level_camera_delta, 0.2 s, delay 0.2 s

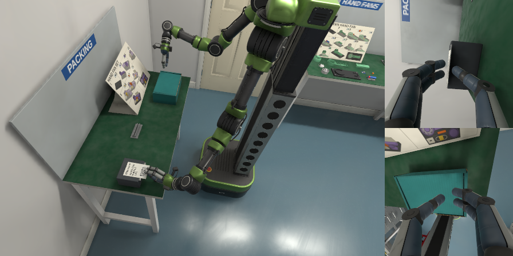R -122 916 1290, -5 98 -20, 11 21 97, 14, tips 0 -16 145, 12 14 146, -12 15 146. L -139 1008 512, -92 0 39, 0 100 0, 13, tips 0 15 145, 12 -15 146, -12 -15 146. Base. Camera 1083, 6 78 63, 100 -8 0

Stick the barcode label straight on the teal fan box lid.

R500500500500500500499t500500500i500500500m500500500 L493500501500500500491t500495500i500506500m500505500 B500500500
